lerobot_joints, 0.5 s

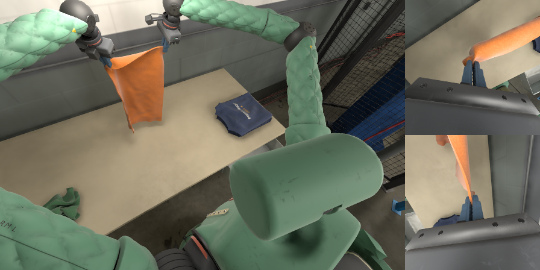R joints 115 42 -97 98 99 -81 -34, 842 -159 1346, 29 13 -95, 96 -2 29, 4. L joints 127 34 -115 94 -66 68 -171, 848 93 1347, 25 -18 -95, -71 -70 -5, 4. Torso joints 751. Base. Camera 118 198 1828, 42 -39 -82, -58 -81 9
{"right_j1.pos": 114.8, "right_j2.pos": 41.7, "right_j3.pos": -96.8, "right_j4.pos": 97.7, "right_j5.pos": 99.2, "right_j6.pos": -81.1, "right_j7.pos": -33.8, "right_grip.pos": 3, "left_j1.pos": 126.9, "left_j2.pos": 33.5, "left_j3.pos": -114.6, "left_j4.pos": 94.5, "left_j5.pos": -66.3, "left_j6.pos": 68.3, "left_j7.pos": -171.1, "left_grip.pos": 4, "t1.pos": 751.5, "forward.pos": 0.0, "left.pos": 0.0, "turn_left.pos": 0.0}

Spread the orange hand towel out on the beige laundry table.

{"right_j1.pos": 114.8, "right_j2.pos": 41.8, "right_j3.pos": -96.8, "right_j4.pos": 97.7, "right_j5.pos": 99.2, "right_j6.pos": -81.1, "right_j7.pos": -33.8, "right_grip.pos": 6, "left_j1.pos": 126.8, "left_j2.pos": 33.6, "left_j3.pos": -114.6, "left_j4.pos": 94.5, "left_j5.pos": -66.2, "left_j6.pos": 68.3, "left_j7.pos": -171.4, "left_grip.pos": 0, "t1.pos": 751.5, "forward.pos": 0.0, "left.pos": 0.0, "turn_left.pos": 0.0}
